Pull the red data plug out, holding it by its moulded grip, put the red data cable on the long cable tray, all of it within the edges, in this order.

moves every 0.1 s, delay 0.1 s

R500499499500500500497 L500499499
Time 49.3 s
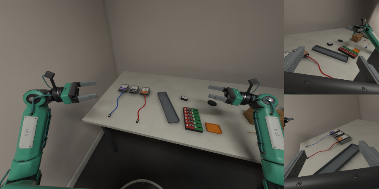C540 R595585359413507549549513586110e631629253 L442571345591507541541496409110e377634261

R496498500499502499500
R490497502498504498492
R481496505496508497500
R474495509493512496493
R469493510491514495500
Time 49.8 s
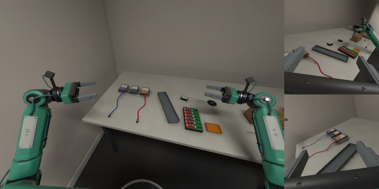C540 R590584361418512555557515581094e632628253 L442571345591508541541496409110e377634261

R467492511491515494493e512484508
R466492511491516494500e510483515
R465493511491516494493e507483522
R466494510491516494500e500485531
R466495510491516494493
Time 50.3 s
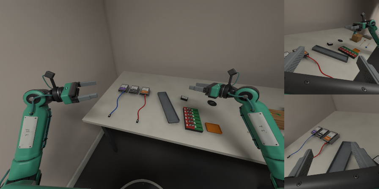C540 R573581367437531572578520560080e638620258 L442571345591508541541496409110e377634261

R465496511491516494500
R464498512491516494493
R464501512490516494500
R463504513490516494493
R462507513491516494500
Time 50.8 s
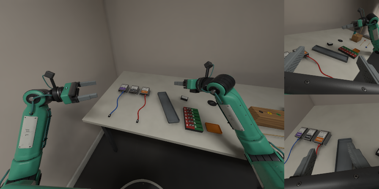C540 R555581373464549579593518532059e628616281 L442571345591508541541496409110e377634261

R460510514491516494493
R458515515491516494500e457487544
R457521516491515495494e466475540
R458527517491514495500e474466537
R460532518492513495496e475466533
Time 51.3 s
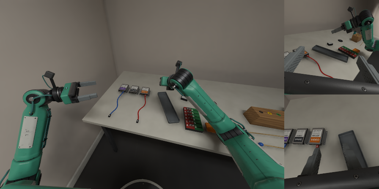C540 R531591382495566575600509499046e605606308 L442571345591507541541496409110e377634260

R462536518493511496500e475469528
R464539518494508497497e475473523
R467543517495507498500e476474520
R470545517496505499500e476477517
R474545516497504499500e476484513
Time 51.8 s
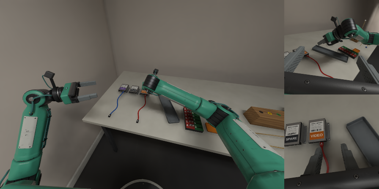C540 R514609391510572569599502483039e594593319 L442571345591507541541496409110e377634260

R476543515497503499497e473489511
R480536512498502500500e475497507
R486524508498501501500
R493514503499501501500
R498505500
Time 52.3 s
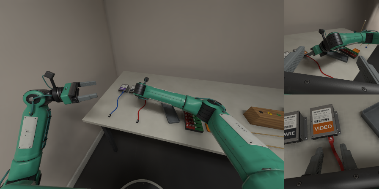C540 R504627398515574566598500478036e582589324 L442571345591507541541496409110e377634260

hold
hold
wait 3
R501498498
hold
hold
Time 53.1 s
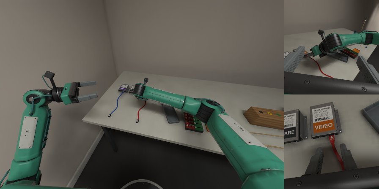C540 R503628398515574566597500478036e581590323 L442571345591507541541496409110e377634260

hold
R503506505500500500497
R505512512
R506516515500500500497
R506516515500500500495e496499501
R505514512e496497502
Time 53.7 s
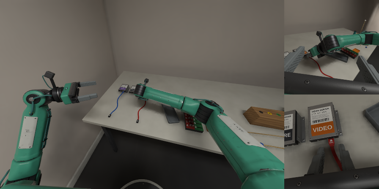C540 R505633403515574565597500478028e579591323 L442571345591507541541496409110e377634260

R504509510
R502505505
hold
hold
R501499498500500500472
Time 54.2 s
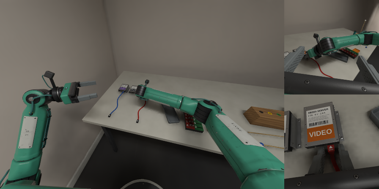C540 R506637406515574565597500478028e578590324 L442571345591507541541496409110e377634260

hold
R501499499
hold
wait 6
R501498496
R500498493
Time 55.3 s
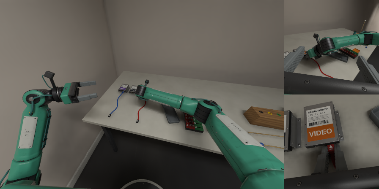C540 R506637406515574565597500478013e579590324 L442571345591507541541496409110e377634260

R499498489
R498498486
R498498487
R499499492
hold
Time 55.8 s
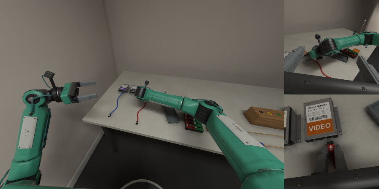C540 R505636402515574565597500478013e580591323 L442571345591507541541496409110e377634260

R500500498
L501499499
hold
hold
R501494498
R501487498
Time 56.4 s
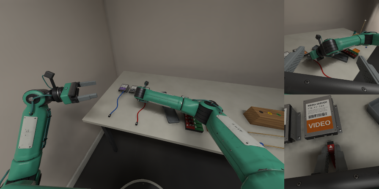C540 R505637401515574565597500478013e580591323 L442571345591507541541496409110e377634260

R500477497499500501500
R500469496
R500461495498500501500
R500456495498500500500
R499450494497500500500
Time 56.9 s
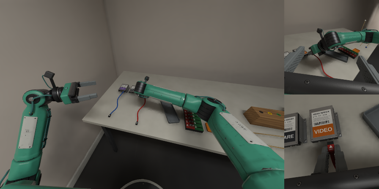C540 R504622400514576564597500478013e581583325 L442571345591507541541496409110e377634260

R500447493497499501500
R504445493497498501500
R510446493498498501500
R517449492498496500500
R524452492498495500500
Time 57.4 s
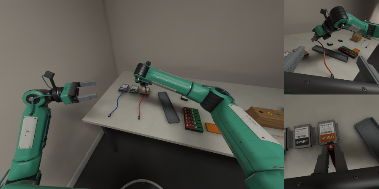C540 R506598397512578561598500480013e583573327 L442571345591507541541496409110e377634260

R529457492498493500500
R533465492498492501500
R537475493498491501500
R539483493499491500500
R539491494500491500500
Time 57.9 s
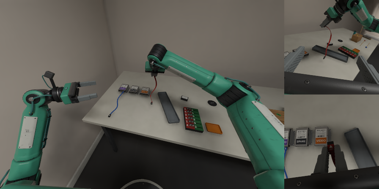C540 R521578394504581559600500493013e598564323 L442571345591507541541496409110e377634260

R538497495500491500500
R537499495500492500500
R535499495500492500500
R530499496500493500500
R525500497500494500500
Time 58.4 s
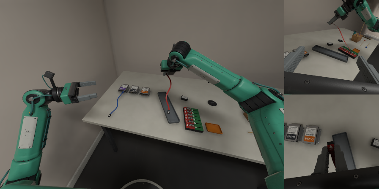C540 R541576391494581559600500510013e619566312 L442571345591507541541496409110e377634260

R518500497500496500500
R512499498500497500500
R506498498
hold
R500499499
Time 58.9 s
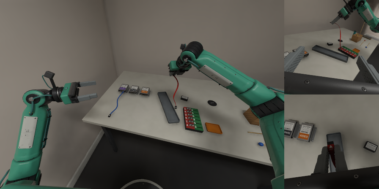C540 R548576391491581558599500516013e624567309 L442571345591507541541496409110e377634260

hold
hold
hold
hold
hold
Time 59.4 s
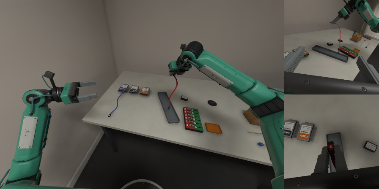C540 R548576391491581558599500515013e624567309 L442571345591507541541496409110e377634260

hold
hold
hold
hold
hold
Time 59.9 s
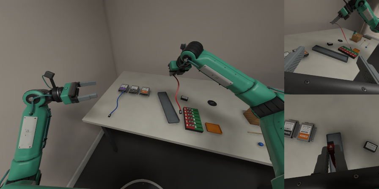C540 R548576391491581558599500515013e624567309 L442571345591507541541496409110e377634260

hold
hold
hold
hold
hold
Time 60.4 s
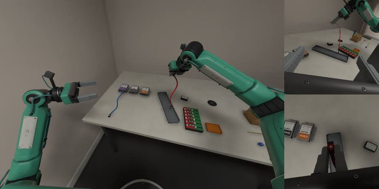C540 R548576391491581558599500515013e624567309 L442571345591507541541496409110e377634260

hold
hold
hold
hold
hold
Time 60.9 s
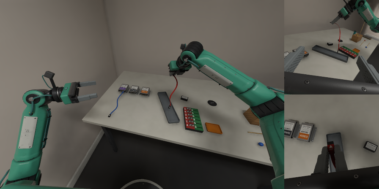C540 R548576391491581558599500515013e624567309 L442571345591507541541496409110e377634260

hold
hold
hold
hold
hold
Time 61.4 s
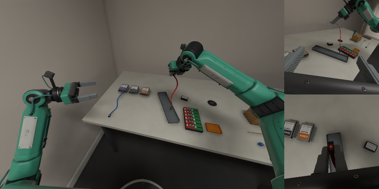C540 R548576391491581558599500515013e624567309 L442571345591507541541496409110e377634260

hold
hold
hold
hold
hold
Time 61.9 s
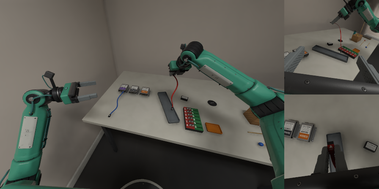C540 R548576391491581558599500515013e624567309 L442571345591507541541496409110e377634260

hold
hold
hold
hold
hold
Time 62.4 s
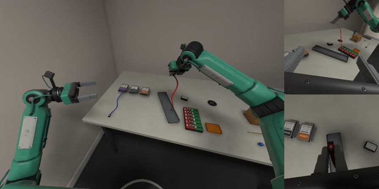C540 R548576391491581558599500515013e624567309 L442571345591507541541496409110e377634260

hold
hold
hold
hold
hold
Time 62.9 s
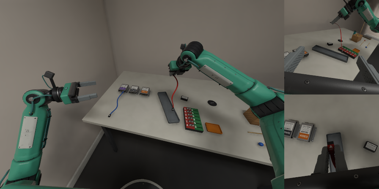C540 R548576391491581558599500515013e624567309 L442571345591507541541496409110e377634260

R500509499
R500519500
R500530501
R499534505500501500500
R498534514
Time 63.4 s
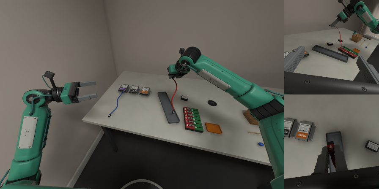C540 R548584391491581558599500515013e624570308 L442571345591507541541496409110e377634260

R497530525
R496528530500500500500
R496529530499500500500
R496532527
R497534522499500500500
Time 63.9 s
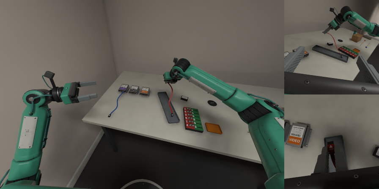C540 R546600404491582557599500515013e618577311 L442571345591508541541496409110e377634260

R499537515e488512505
R499539509499500500500
R500538504499500500500
R500539500498500499500
R501534499
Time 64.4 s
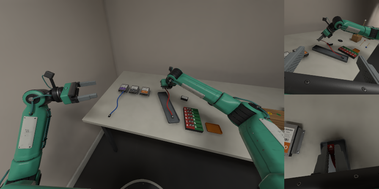C540 R544620411492583555599500515013e613584313 L442571345591507541541496409110e377634260

R501530499499500500500
R501523499499500500500
R501519499
R500514499
R500512499499500500500
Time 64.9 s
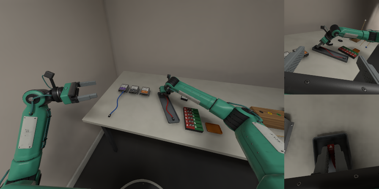C540 R545635412492584553599500515013e611590312 L442571345591508541541496409110e377634260

R500507499
hold
hold
hold
hold
R501499499500500500513
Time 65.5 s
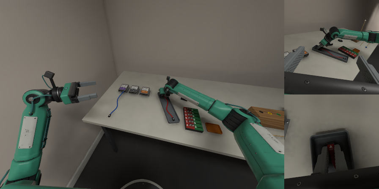C540 R544639412492585552599500515013e610592312 L442571345591507541541496409110e377634260

hold
hold
hold
R500497499
R500490498
R501481496501500500504
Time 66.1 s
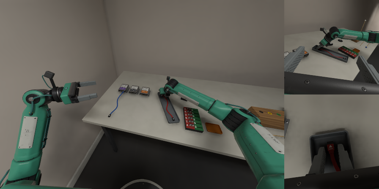C540 R545638411493585552599500515026e610592312 L442571345591507541541496409110e377634260

R502470492502500500500
R502463486503500501513
R503458478504500501500
R504458472506500501521
R505461471507500501500
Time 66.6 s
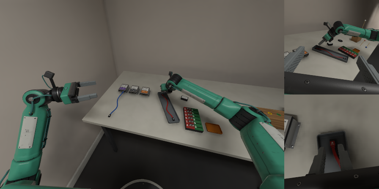C540 R545623406492582556599500515029e616587310 L442571345591507541541496409110e377634260

R504466474506500501503
R503474481504500501500
R502483487503500500500
R501491493
hold
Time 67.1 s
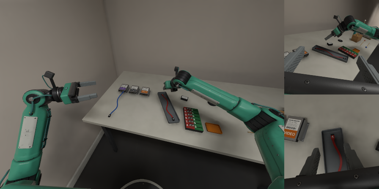C540 R547608394491576564599500515050e626583304 L442571345591507541541496409110e377634260

hold
hold
hold
hold
hold
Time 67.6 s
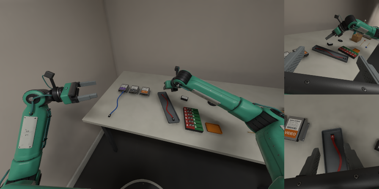C540 R547607394491576564599499515050e626583304 L442571345591507541541496409110e377634260

hold
hold
hold
hold
hold
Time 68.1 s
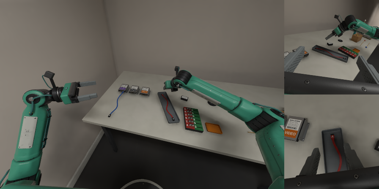C540 R547607394491577564599499515050e626583304 L442571345591507541541496409110e377634260

done
